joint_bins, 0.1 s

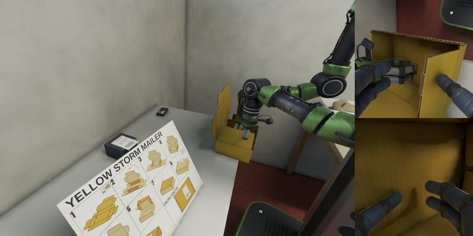R joints -23 -4 84 -10 -83 -74, 388 -36 30, -7 49 -87, -13 86 50, 30, tips 0 -24 145, 12 23 147, -12 23 146. L joints -22 -21 120 -5 -102 -60, 318 59 161, 9 -57 -82, -13 81 -57, 59, tips 0 38 145, 12 -38 146, -12 -38 147. Torso joints 789. Base. Camera 175 776 582, 54 -69 -48, -79 -61 0

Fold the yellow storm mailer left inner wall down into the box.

128 128 128 128 128 128 100 128 128 128 128 128 128 128 128 128 129 130 123 127 130 127 118 128 128 128 128 128 128 128 128 128 128 128 128 128
